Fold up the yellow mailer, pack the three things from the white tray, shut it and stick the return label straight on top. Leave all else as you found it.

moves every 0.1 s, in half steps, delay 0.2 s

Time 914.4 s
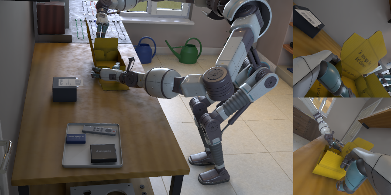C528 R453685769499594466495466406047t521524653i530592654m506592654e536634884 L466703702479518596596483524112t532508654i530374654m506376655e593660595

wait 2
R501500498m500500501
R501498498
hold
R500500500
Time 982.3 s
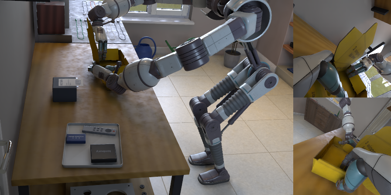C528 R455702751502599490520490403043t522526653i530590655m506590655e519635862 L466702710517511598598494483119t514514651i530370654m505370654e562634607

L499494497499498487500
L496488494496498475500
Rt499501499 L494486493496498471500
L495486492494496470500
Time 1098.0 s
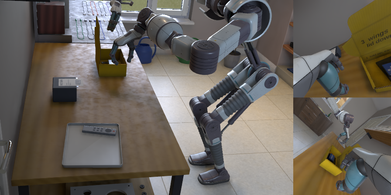C528 R465672791474592470508472405046t521525653i530591655m506591655e558619902 L488681679500600500589500546053t521479653i530405655m505405655e579632594

L500502385500472500500e555490472
L493504386500470500500e547494477
L484506387498470499500e537494482
L480510388498468499500e528496487
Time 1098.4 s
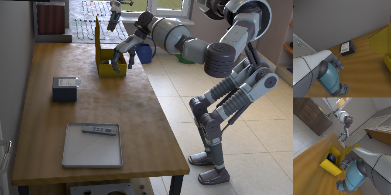C528 R465672791474592470508472405046t521525653i530591655m506591655e558619902 L490681655501600501579499562053t521479653i530405655m506405655e591631587

L478510387497468501500e523496489
L477510389499468502500e515498495
L477508389499468502500e512502496
L475508388498468499500e505500498
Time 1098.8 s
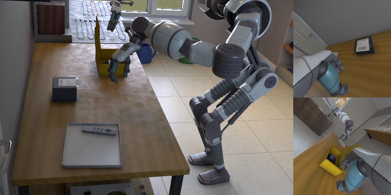C528 R465672791474592470508472404046t521525653i530591655m506591655e558619902 L486683632501600500562499578053t521479653i530405655m506405655e597630585

L475510388498468499500
L475510390497468501500
L475508388497468501500e495500502
L477508389497468501500e490498505
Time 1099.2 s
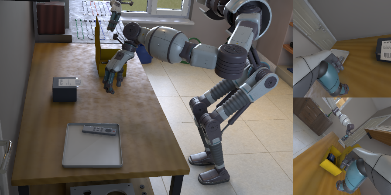C528 R465672791474592470508472404046t521525653i530591655m506591655e558619902 L481685608501600501543499590053t521479653i530405655m506405655e597630584

L477508389497468501500e480496508
L475510388497468501500
L475510388499468502500
L475508390499468502500
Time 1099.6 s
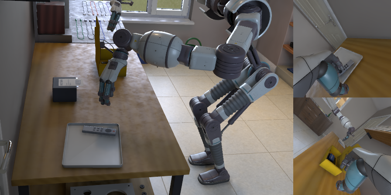C528 R465672791474592470508472404046t521525653i530591655m506591655e558619902 L477687585501600500521499598053t521479653i530405655m506405655e594630586

L482506421497476501500
L491502467
hold
hold
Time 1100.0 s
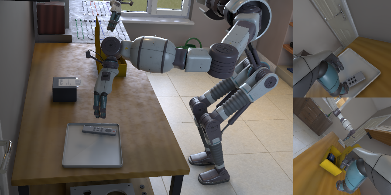C528 R465672791474592471508472404046t521525653i530591655m506591655e558619902 L473689566501600501502499600053t521479653i530405655m506405655e588631588

L499500502
hold
L498502499
L496502499
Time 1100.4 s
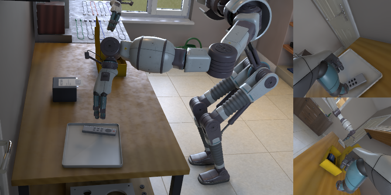C528 R465672791474592470508472404046t521525653i530591655m506591655e558619902 L473688566501600500502500600053t521479653i530405655m506405655e588631588

L498502499
hold
hold
hold
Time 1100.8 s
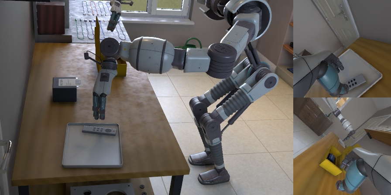C528 R465672791474592470508472404046t521525653i530591655m506591655e558619902 L472689566501600500502500600053t521479653i530405655m506405655e588632589

L498532499e499504502
L496566499500502500500e499514504
L496586499
L497582497500502500500
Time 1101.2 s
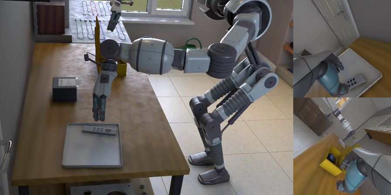C528 R465672791474592470508472405046t521525653i530591655m506591655e558619902 L472695566501600500503500600053t521479653i530405655m506405655e588633589

L499570497
L500554500
L500528500
hold
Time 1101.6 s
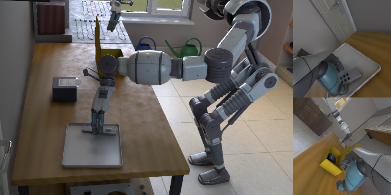C528 R465672791474592470508472404046t521525653i530591655m506591655e558619902 L472710566501600500503500600053t521479653i530405655m506405655e587639591

hold
Lt500498500i500502500m500502500
Lt500495500i500505500m500505500
Lt500491500i500509500m500509500
Lt500489500i500512500m500511500
Lt500489500i500512500m500511500
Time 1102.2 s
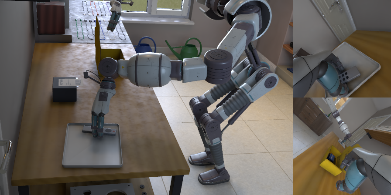C528 R465672791474592470508472405046t521525653i530591655m506591655e558619902 L472710566500600500503500600049t521477653i530407655m506408655e587639591

Lt500489500i500512500m500510500
Lt500497499i500501499m500500499
Lt501490497i500503498m500501498
Lt501484495i500506497m500503497
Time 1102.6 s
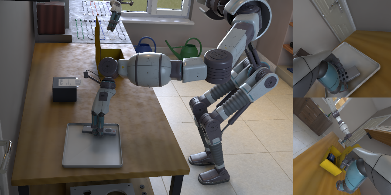C528 R465672791474592470508472405046t521525653i530591655m506591655e558619902 L472710566500600500504500600034t521472654i530418656m506417656e587639591

Lt501483496i499508498
Lt501483496i499510497m500507498
Lt501484497
Li500510498
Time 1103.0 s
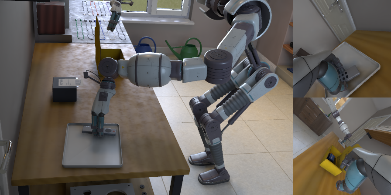C528 R465672791474592470508472405046t521525653i530591655m506591655e558619902 L472710566500600500504500600033t521470653i530416654m506416654e587639591

hold
hold
hold
hold
hold
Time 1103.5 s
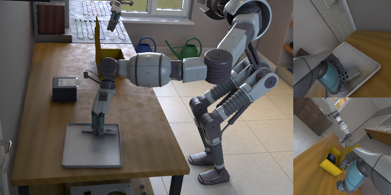C528 R465672791474592470508472405046t521525653i530591655m506591655e558619902 L472710566500600500503500600033t522470653i530417654m506416654e587639591

L500494500
L501476503
L499440508e505474493
L498414516e498464493
L497434514
L499474508
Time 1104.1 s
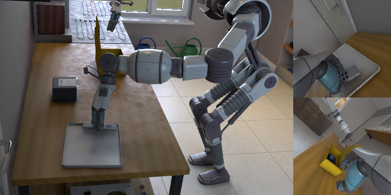C528 R465672791475592470508472404046t521525653i530591655m506591655e558619902 L471700567500600500503500600033t521470653i530417655m506416654e587635590

hold
hold
L506476534500510500500
L516450572500518500500
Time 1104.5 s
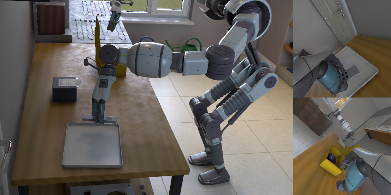C528 R465672791475592470508472404046t521525653i530591655m506591655e558619902 L471697568501600500503500600033t521470653i530417655m506416654e587634589

L522440596500524500500e530478483
L525452599501524498500e522480487
L526468603501526498500e521488489
L524482607503528499500e518498492
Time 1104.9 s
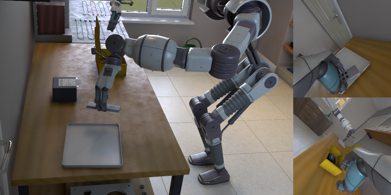C528 R465672791474592470508471405046t521525653i530591655m506591655e558619902 L475687585500600499518501598033t522470653i530417655m506416654e592630587

L523492609503528499500e513498494
L525494610501528498500e505500498
L525496610501528498500
L525496610503528499500
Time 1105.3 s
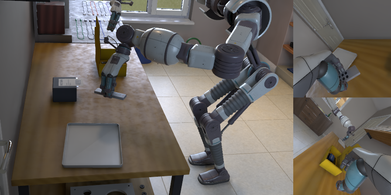C528 R465672791475592470508472404046t521525653i530591655m506591655e558619902 L480684607500600499537501593033t522470653i530417655m506416654e595630585

L525496610503526499500e492500504
L525496610501526498500e488498504
L525496612501528498500e483498506
L525498612503528499500
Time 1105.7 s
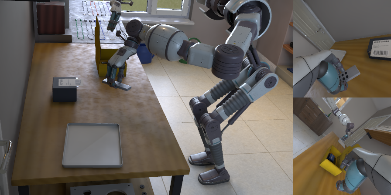C528 R465672791475592470508472404046t521525653i530591655m506591655e558619902 L485683630500600499554501584033t522470653i530417655m506416654e594630586

L523494609503528499500t500484496
L522496608501528498500
L513498609501526498500e455504524
L501500611501526498500e447502527
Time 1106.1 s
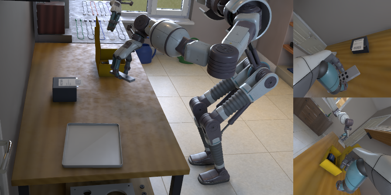C528 R465672791475592470508472404046t521525653i530591655m506591655e558619902 L490682652501600499570500572033t521470653i530417655m506416654e588632589

L489500611502526501500e440506535
L479504609502524501500e433510543
L473504607501522498500e428510550
L470504608501524498500e429510554
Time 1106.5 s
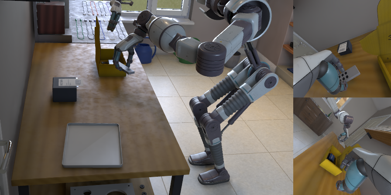C528 R465672791475592470508472404046t521525653i530591655m506591655e558619902 L488682675500600500582500558033t521470653i530417655m506416654e576633596

L470504608502524501500e432510556
L473506607502524501500e437508555
L471504607500522500500e435504561
L471502607500522500500e438506564
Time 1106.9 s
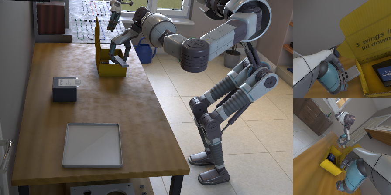C528 R465672791475592470508472404046t521525653i530591655m506591655e558619902 L482684698501600500590499543033t521470653i530417655m506416654e561635608

L471504607502522501500e441508566
L471506607502524501500e446506565
L470514604501522503500e450510567
L471528594501518503500e457516565
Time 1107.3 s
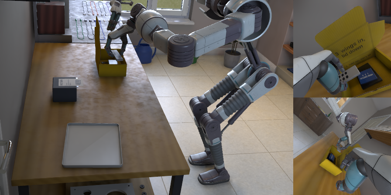C528 R465672791475592470508472404046t521525653i530591655m506591655e558619902 L476685720502600500596499528033t521470653i530417655m506416654e548636622

L479562563502512501500e477534545
L487586529e495546524
L496574505e506540507
L498542499e506522500
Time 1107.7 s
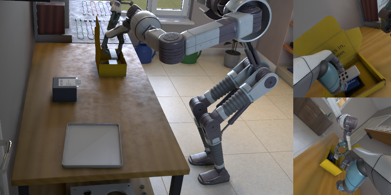C528 R465672792475592470508472404046t521525653i530591655m506591655e558619902 L472696734502600499598498519033t521470653i530417655m506416654e542642632

L501522498
L502518501
L500512500
hold
